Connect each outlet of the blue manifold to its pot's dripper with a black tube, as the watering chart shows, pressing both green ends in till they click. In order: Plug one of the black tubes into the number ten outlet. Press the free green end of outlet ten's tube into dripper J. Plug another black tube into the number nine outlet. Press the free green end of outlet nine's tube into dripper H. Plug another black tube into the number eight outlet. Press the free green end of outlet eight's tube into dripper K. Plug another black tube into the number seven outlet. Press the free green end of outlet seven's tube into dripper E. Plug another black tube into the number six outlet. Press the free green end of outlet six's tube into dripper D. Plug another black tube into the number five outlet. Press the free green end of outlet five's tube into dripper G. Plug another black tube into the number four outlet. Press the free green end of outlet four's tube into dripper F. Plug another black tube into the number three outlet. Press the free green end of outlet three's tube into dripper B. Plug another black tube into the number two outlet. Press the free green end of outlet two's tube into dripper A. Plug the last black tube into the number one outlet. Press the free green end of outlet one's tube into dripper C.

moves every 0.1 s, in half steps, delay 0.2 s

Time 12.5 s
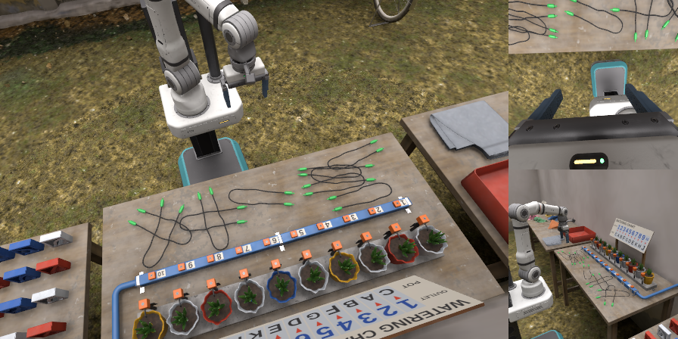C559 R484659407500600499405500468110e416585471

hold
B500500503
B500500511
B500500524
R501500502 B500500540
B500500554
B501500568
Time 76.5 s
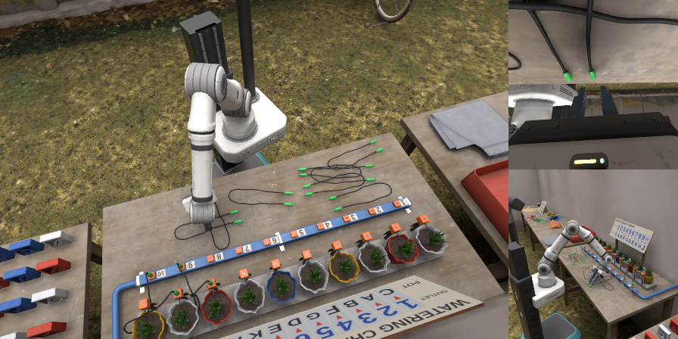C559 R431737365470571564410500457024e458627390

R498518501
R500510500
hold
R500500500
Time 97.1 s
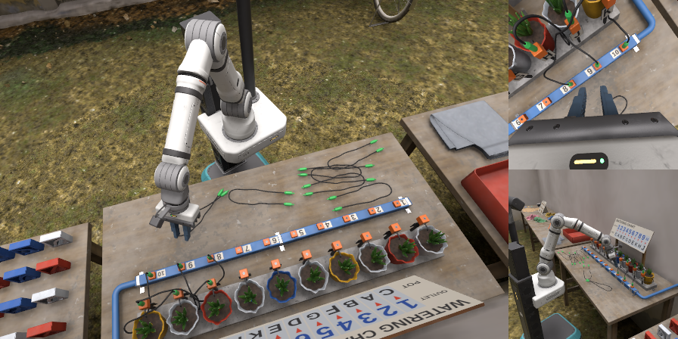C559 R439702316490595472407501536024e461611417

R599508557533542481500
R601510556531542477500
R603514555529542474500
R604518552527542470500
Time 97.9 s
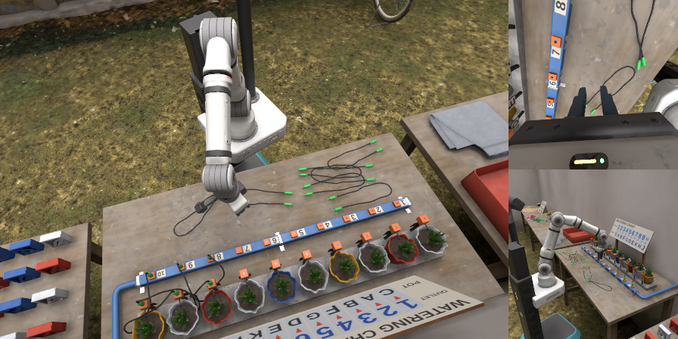C559 R480708339517598511445500583024e469611417

R600538540513542464500
R595546536510542463500
R589554533507542462500
R576568526504540464500
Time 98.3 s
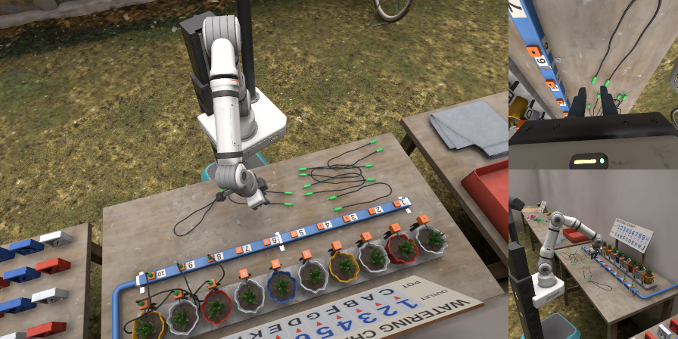C559 R501716348544589512473500596024e470611418

R558572520501536468500
R532564510501530475500
R513546502500522482500
R504524500
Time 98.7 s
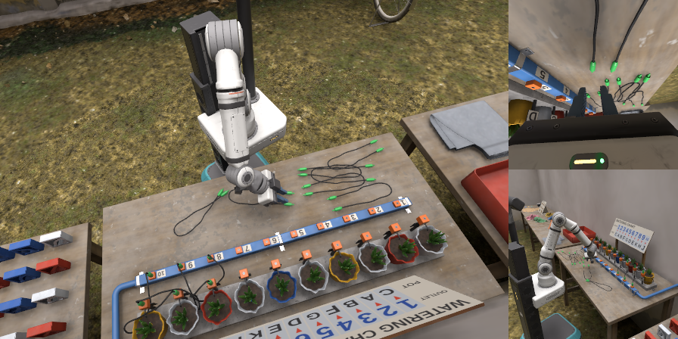C559 R517732354568574498503500600024e471613411

hold
hold
hold
hold
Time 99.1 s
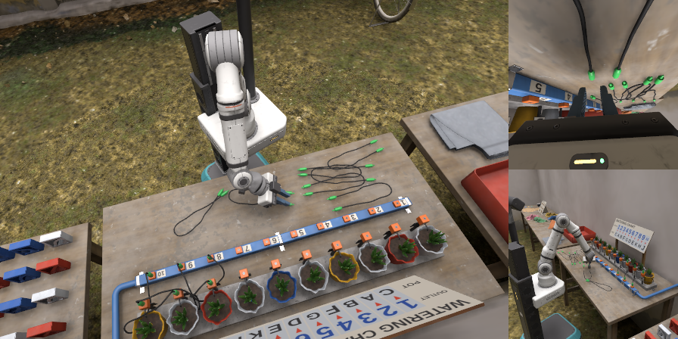C559 R517735354570571495508500600024e471615408

hold
hold
R500498500
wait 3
R502518499500502500500
R502536499
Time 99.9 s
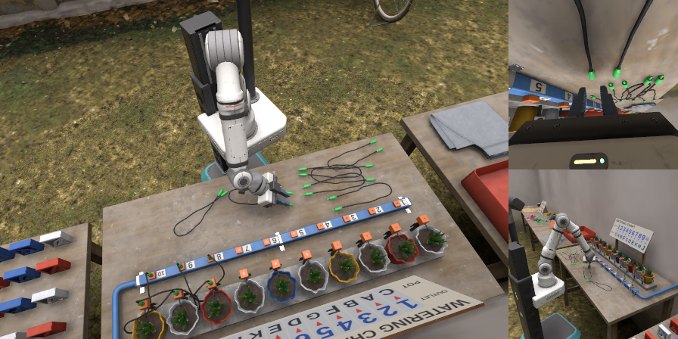C559 R517734354570571495508500600024e471615409

R502536499500502500500
R500526500
R500516500
R500508500
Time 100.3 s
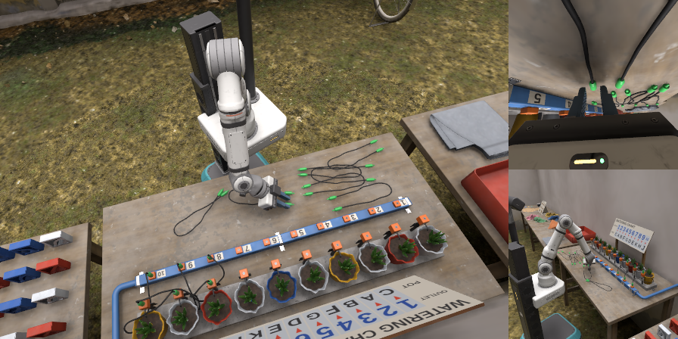C559 R518741354570571494509500600024e472618403

R500502500
hold
hold
R500500500500500500476
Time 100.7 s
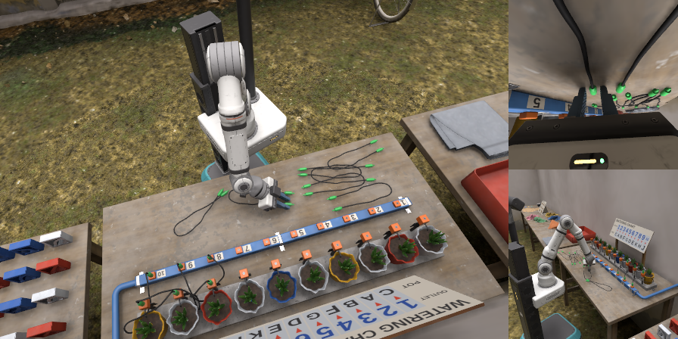C559 R517743354570571494509500600024e472618402

hold
hold
hold
hold
hold
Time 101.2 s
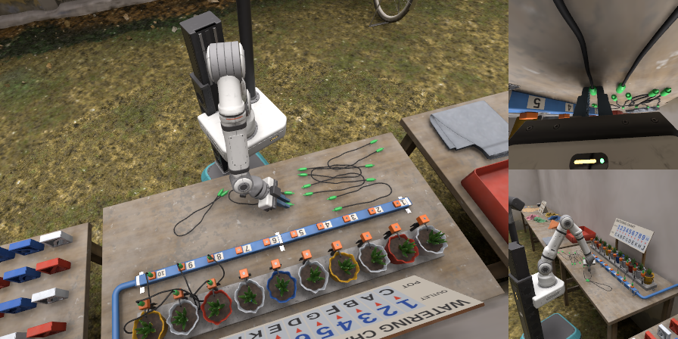C559 R518743354570571494509500600011e472618402

R499496498
R495476496499498503500
R488456490499494507500
R478448480501482520500
R467450467502472535500
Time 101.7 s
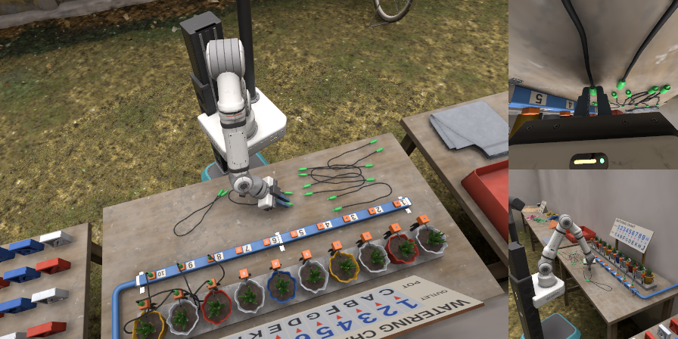C559 R516736352567574496505501600011e472616406

R458458459499464546500
R452464455495462550500
R450470452490462550500
R450476452487462549500
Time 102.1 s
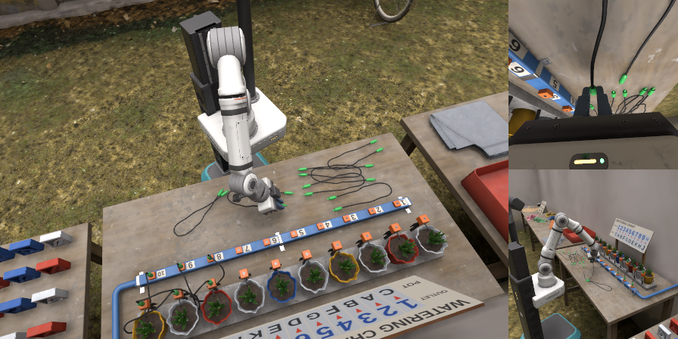C559 R506727343539592508479501598011e473614411

R450480452485462549500
R450482452482460548500
R450486452477460546500
R449490450473460543500
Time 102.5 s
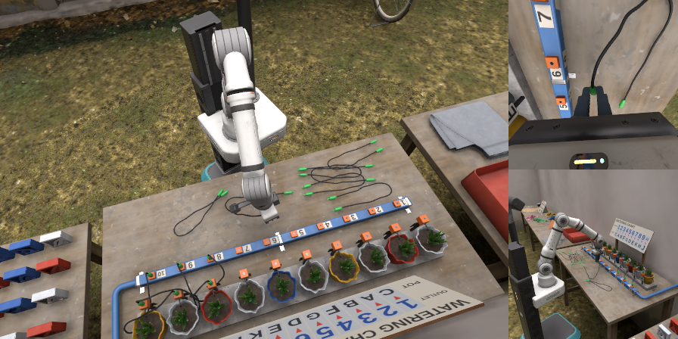C559 R497723334507600503455500589011e477615410

R449492450470460543500
R447494451468462539500
R447496451465462536500
R448500452464462535500
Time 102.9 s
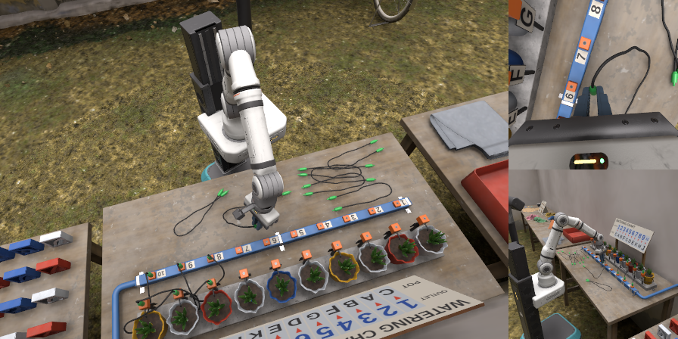C559 R486721322479595479431500572011e478614411

R456504458466466529500
R463506463469470523500
R470510473473474517500
R476516481477480512500
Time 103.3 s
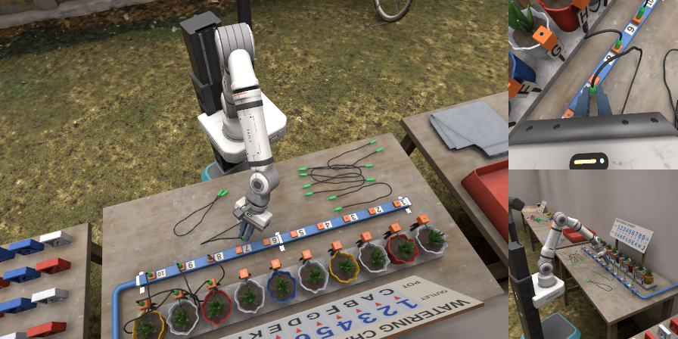C559 R476721312469580449415500552011e477614412

R485518488484484508500
R495516494489488506500
hold
R500502500
